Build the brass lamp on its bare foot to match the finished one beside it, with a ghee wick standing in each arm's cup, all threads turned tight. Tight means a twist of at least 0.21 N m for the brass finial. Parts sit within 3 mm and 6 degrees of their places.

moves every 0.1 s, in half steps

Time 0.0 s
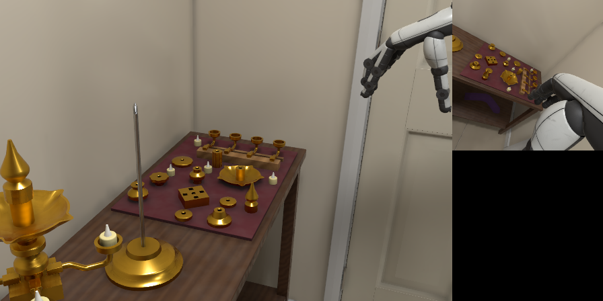C524 R597578499500600500419500558136t521485675i530648677m506649678r482650673l460647646e631465394

hold
B503498500
B512492500
B524483500
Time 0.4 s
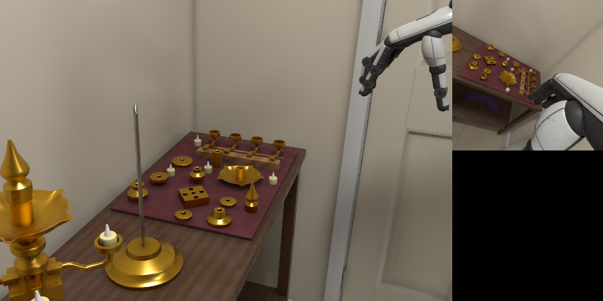C524 R596577502500600500419500558136t521484675i530648677m506649678r482650673l460647646e630465396

B535476500
B543471500
B548467501
B550466501
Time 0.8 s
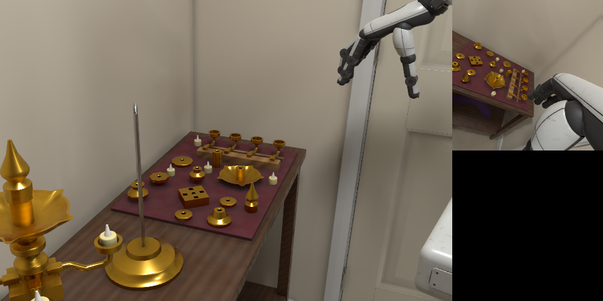C524 R588578525500600500419500558136t521484675i530648677m506649678r482650673l460647646e623465417

B546468500
B542471500
R501498498 B534476500
B524483500
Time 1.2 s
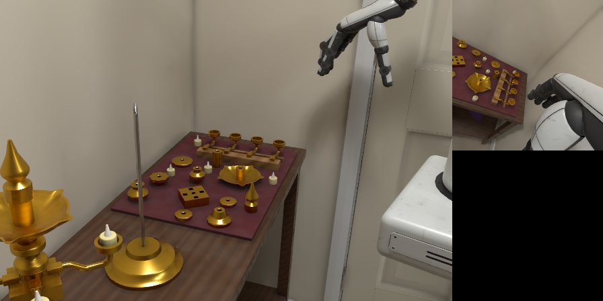C524 R581578544500600499418501558136t521484675i530648677m506649678r482650673l460647646e615465438

B513491500
hold
hold
hold
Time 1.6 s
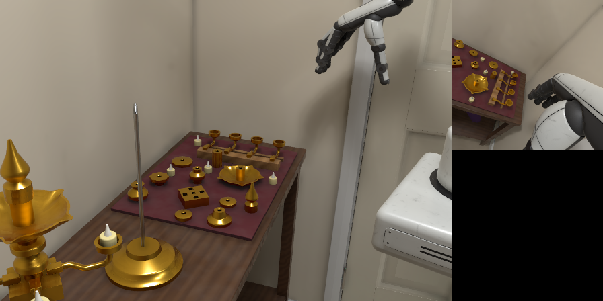C524 R580577546500600500419500558136t521484675i530648677m506649678r482650673l460647646e614465441

hold
hold
E510497
E534488
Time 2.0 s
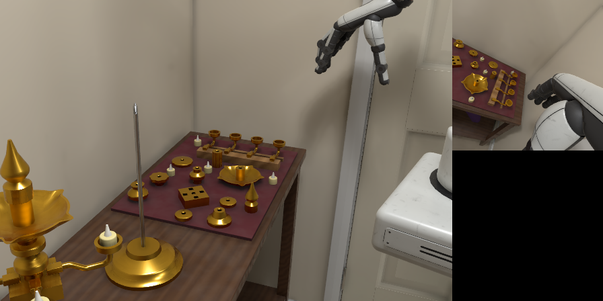C524 R580578546500600500419500558136t521484675i530648677m506649678r482650673l460647646e614465441

E567477
E598466
E618459
E622457
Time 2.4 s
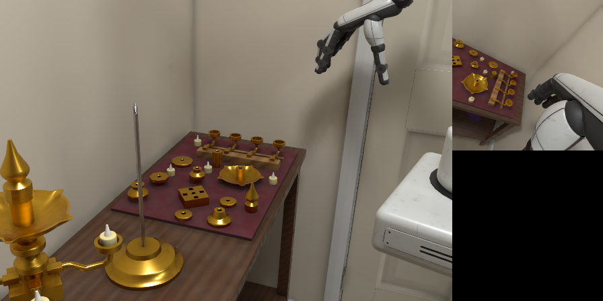C524 R580578546500600500419500558136t521484675i530648677m506649678r482650673l460647646e614465441

E610462
E582472
hold
hold
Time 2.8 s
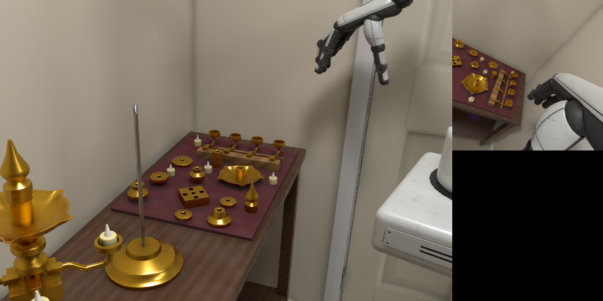C524 R580578546500600500419500558136t521484675i530648677m506649678r482650673l460647646e614465441

hold
hold
hold
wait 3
Ri498500500m500482499r500493501l500499500
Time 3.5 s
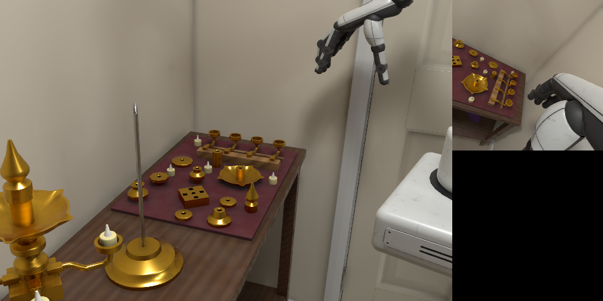C524 R580578546500600500419500558136t521484675i530648677m506649678r482650673l460647646e614465441

Ri495500500m500444486r500461498l502479508
Ri493500499m502420452r502416467l507436502
Ri494500499m503436432r503418431l510412468
Rm503470445r502454431l507433435
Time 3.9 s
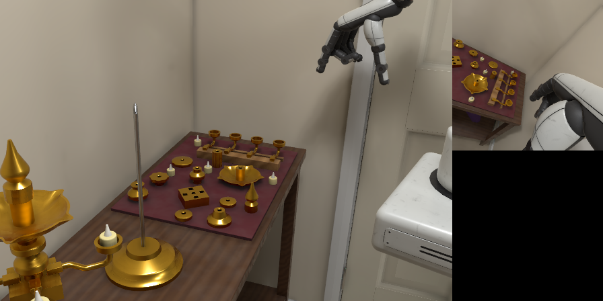C524 R580578546500600500419500558100t521484675i522648676m508564620r485559623l468565634e614465441

Rr501489455l503474440
Rm500499493r501500485l500500468
Rr501500494l501501494
Rm500500499r501500497l501500497
Rl501500498
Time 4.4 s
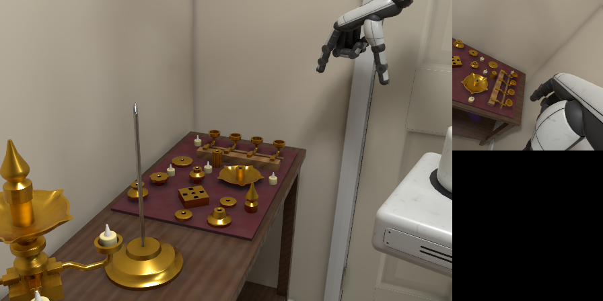C524 R580578546500600500419500558100t521484675i522648676m509562606r486557594l470555586e614465441

Rr500500499
hold
hold
R478498489498500501500t500505501i500488502
R451500477495500503500t500510501i500482502
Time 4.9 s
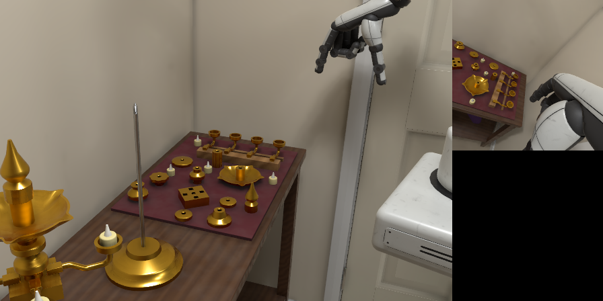C524 R577577545500600499419501558093t521487676i522641677m509562606r486557594l470555585e614465441

R426500465494500506500t500512501i500482501
R413500461492500507500t500513500i500487500
R405500456490500507500t500512500i500487500
R405500456490498507500t500513500i500486500
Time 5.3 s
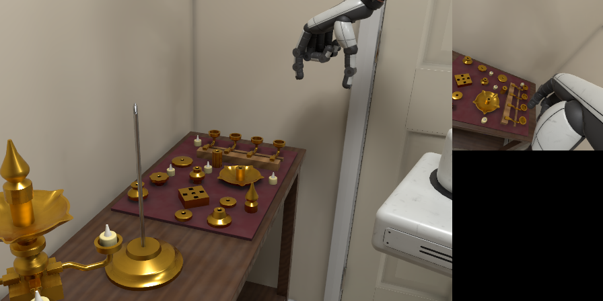C524 R558578536496600492418501558067t522503676i522621678m509562606r486557594l470555585e613465439

R408500457491498509500t500513500i500487496
R407500455491500509500t500512500i500488488
R410500451491500509500t500511500i499493491
R413500445491500509500t500510495i500496491
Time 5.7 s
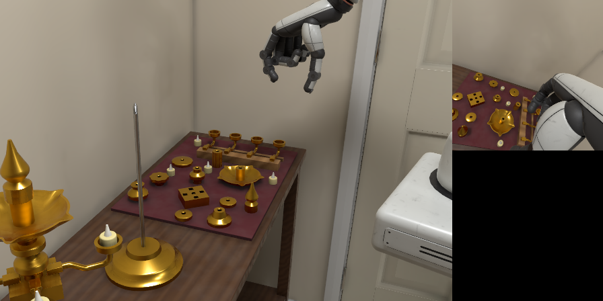C524 R538578525492599486418501557045t522518676i521607668m509562606r486557594l470555585e613465440

R419502439491500509500t500510488
R420502432490500510500t501506496i501497498m500500499l500500499
R424502427490500510500t500509503i501489497m500500496r500501497l500501497
R432500425491500509500t500498501i500501500m500499500r500501500l501500500
